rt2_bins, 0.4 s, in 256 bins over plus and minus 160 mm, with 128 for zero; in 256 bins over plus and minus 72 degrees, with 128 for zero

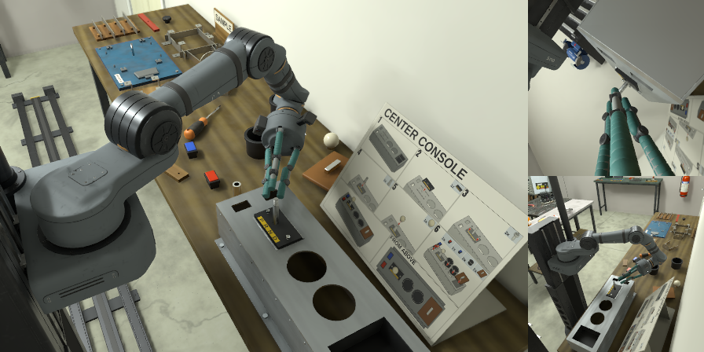R 432 13 153, -59 -78 -18, 19 8 -98, 20. Base. Camera 76 -640 831, 35 67 -65, 89 -46 -1

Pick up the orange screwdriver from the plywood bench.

0 168 169 131 123 126 168 156 128 128 128
